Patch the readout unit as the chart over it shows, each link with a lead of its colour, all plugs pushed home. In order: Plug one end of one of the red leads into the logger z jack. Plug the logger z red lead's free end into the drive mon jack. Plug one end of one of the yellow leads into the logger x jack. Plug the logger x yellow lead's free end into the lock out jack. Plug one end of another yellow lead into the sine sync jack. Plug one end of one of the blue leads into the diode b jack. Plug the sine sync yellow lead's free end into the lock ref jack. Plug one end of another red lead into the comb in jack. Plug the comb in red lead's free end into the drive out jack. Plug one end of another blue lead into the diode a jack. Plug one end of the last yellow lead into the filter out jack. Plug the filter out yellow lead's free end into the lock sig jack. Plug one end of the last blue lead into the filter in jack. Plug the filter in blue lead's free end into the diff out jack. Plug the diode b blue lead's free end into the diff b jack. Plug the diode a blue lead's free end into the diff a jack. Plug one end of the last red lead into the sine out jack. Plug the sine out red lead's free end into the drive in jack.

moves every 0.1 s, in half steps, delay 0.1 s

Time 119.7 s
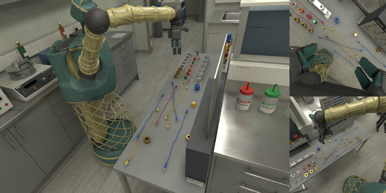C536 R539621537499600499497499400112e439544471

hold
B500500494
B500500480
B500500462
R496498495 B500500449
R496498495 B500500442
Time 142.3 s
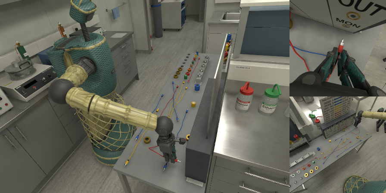C536 R510699387509600496459500409012e394601415

hold
R517496500
R533496496
R538498492
R529498491
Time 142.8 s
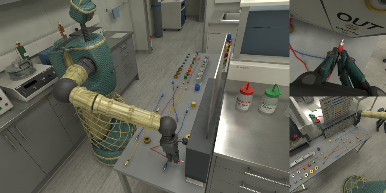C536 R515699386509600496459500409012e398601416

R519498493
R511496496
R510494498
R511492496499502498500
R513492495
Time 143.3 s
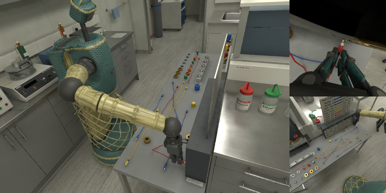C536 R519699384508600497459500409012e404601418

R517492494
R521494492
R524494491
hold
R515496494
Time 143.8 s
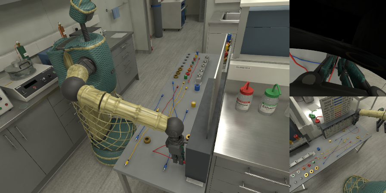C536 R521699384507600497459500409012e407601419

hold
hold
R506498498e489504494
R498498501
R496498501
hold
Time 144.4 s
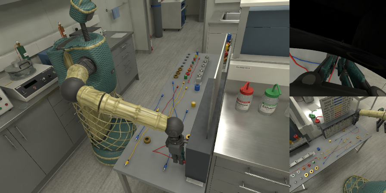C536 R521699384508600496459500409012e406602418

hold
R501496502500500500511
R500496500
hold
R500494504
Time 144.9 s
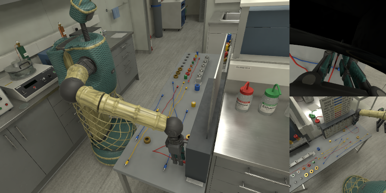C536 R520698383509600496459500409023e405602418

R490476508
R473458514
R443458530
R422472549500506500523e409484481
R434488579501528502500e427482489
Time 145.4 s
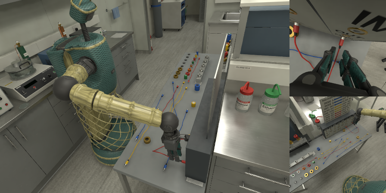C536 R514692387509599496458500409023e396597417

R459498606503550503500e465468505
R491500621503564503500e510454520
R508502628504570505500e539448530
R516502631504574505500e555446537
R518504632503578503500e561448541
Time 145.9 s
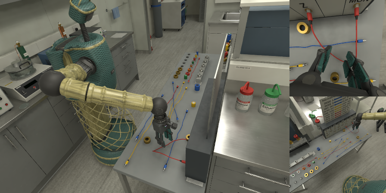C536 R506691413506600494423501437046e390587419

R518504630505578502500e562450545
R518506626507576502500e565454548
R515508616506574500500e565456552
R513510606504568500500e561458554
R512504587504554500500e549470543
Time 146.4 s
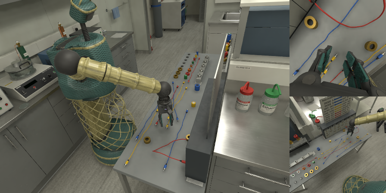C536 R510692447500600494400500503046e408573432

R510500565504538500500e533480530
R504500533502520499500e517490515
Re503498503
R500502500
hold
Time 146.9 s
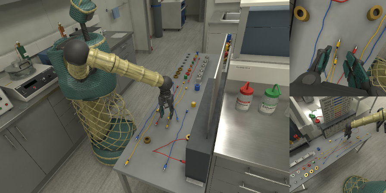C536 R512693461499600496406500533046e416567440

hold
hold
R504522499500502500477
R507544497500504500500
R507558497500504500500
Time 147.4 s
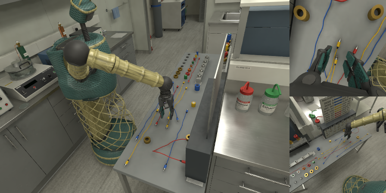C536 R513695461499600496406500533046e417568440

R504556499e526528496
R500548500
R500538500
R501526502
R501516502500500500477
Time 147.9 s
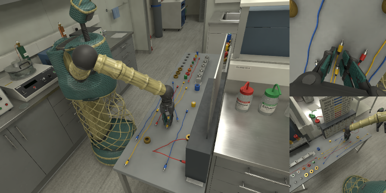C536 R514709460499600496406500535023e424574440

R500506500
hold
R500504500
R500498500
R499474498500496500500e482494492
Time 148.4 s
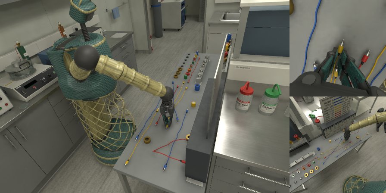C536 R514711460499600496406500535012e425575440

R500440494500490500500e463484488
R499412487500480500500e450476487
R498402479500470500500e442478484
R500412461500452500500e440496472
R500430444500434500500e441514465
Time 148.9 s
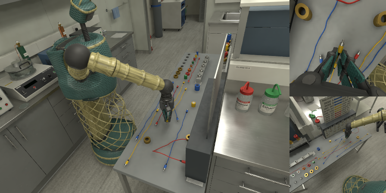C536 R514694457500600496402500521012e415571437

R498448434498426501500e446526461
R500454432498424501500e453532460
R500458432498424501500e459532464
R500458432498422501500e463532469
R502460433498424501500e469530475
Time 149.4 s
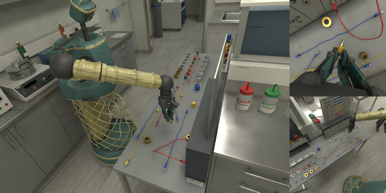C536 R513679440502600497411500455012e400577427

R507464435498428501500e479528480
R517474444499438498500
R524488457499454498500
R529498470498470501500
R535506480498484501500
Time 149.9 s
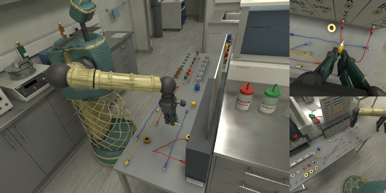C536 R516671424504600499452501413012e397584422

R539510485
R539508485499496498500
R526504490e522512502
Re506506500
hold
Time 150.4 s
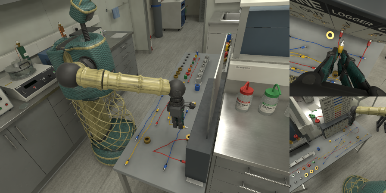C536 R526673419503600499459500409012e406586424

hold
hold
hold
R515496499
R530494495501500502500
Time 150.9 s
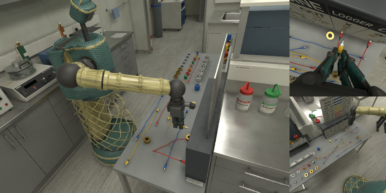C536 R526673419504600499459500409012e406586424

R532496494
R528500494
R519498493
R515496494
R515496494e511508502
